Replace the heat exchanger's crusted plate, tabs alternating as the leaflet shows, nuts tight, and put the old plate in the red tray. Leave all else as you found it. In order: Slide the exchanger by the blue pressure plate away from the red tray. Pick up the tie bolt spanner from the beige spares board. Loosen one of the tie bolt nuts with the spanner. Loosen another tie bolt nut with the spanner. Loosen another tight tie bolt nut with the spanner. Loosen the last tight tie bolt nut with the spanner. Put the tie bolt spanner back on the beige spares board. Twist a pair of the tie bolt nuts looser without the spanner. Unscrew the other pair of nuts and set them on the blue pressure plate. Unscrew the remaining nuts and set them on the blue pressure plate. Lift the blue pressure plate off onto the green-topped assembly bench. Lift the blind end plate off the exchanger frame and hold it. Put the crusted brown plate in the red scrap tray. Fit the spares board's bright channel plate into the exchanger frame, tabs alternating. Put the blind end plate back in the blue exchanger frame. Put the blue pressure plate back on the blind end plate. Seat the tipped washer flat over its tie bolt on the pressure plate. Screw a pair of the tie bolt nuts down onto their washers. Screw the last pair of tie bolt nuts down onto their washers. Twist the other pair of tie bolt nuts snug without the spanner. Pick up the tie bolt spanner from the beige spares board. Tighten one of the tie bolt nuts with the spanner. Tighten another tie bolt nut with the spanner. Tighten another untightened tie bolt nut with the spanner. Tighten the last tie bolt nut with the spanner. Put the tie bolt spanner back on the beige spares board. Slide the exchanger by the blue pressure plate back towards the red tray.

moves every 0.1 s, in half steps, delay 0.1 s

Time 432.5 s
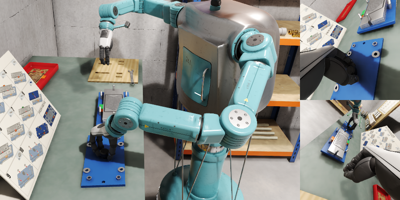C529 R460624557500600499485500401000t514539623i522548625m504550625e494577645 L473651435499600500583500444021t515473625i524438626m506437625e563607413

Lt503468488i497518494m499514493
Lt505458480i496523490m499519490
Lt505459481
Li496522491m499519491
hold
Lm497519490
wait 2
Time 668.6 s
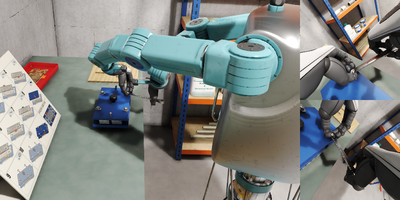C529 R511647509500600500500500600000t517540605i520552608m507544567e553581539 L485640519521598496464504407013t515467624i524440624m507439624e500568445

Lt501485495i499506498m499505498
Lt501487496i499505499m499504499
R500498500 Lt501490497i499503499m500502499
R500496500 L500496503t501492497e497504497
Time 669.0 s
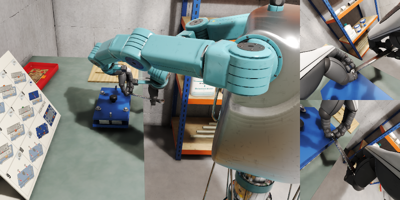C529 R511647509500600500500500600000t517540605i520552608m507544567e553581539 L485640519521598496464504407013t515468624i524440625m506439624e500568445

R500494500 L500494503t501493498i500502499m500501500e494502495
R500490500i500498499 L501488501m500501500e491494495
R500486500 L501484501e494488495
R500484500t501502500 L501482501t501491498i499503499m500502499e494488495
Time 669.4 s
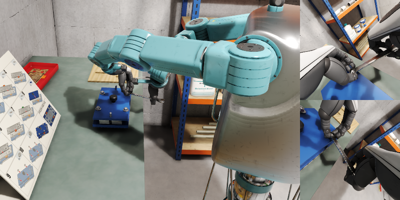C529 R511645509500600500500500600000t517540605i520552608m507544567e553580539 L485638519521598496464504407014t515468624i524439625m506439625e498567444

R501484501 L500484500i499504499m500504499e494490495
R500484500i500498499e494482503 L499484499i499505499e493490493
R500486500e493478502 L500486500t500493498e494492495
Re494484500 L500490500i499504499m500503499e497496497
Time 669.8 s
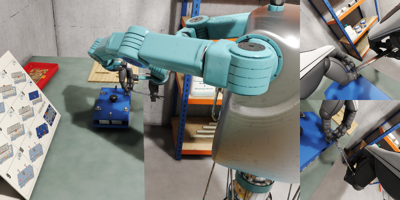C529 R511642509500600500500500600000t518540606i520552608m507544567e552577539 L485635520521598496464504407014t515467624i524439625m506438625e497565442

Lt500495499i499503499m500502499e499498499
R500498500 Lt500496499i499502499m500501499
Rt500501499 Lt500497499
L500500500
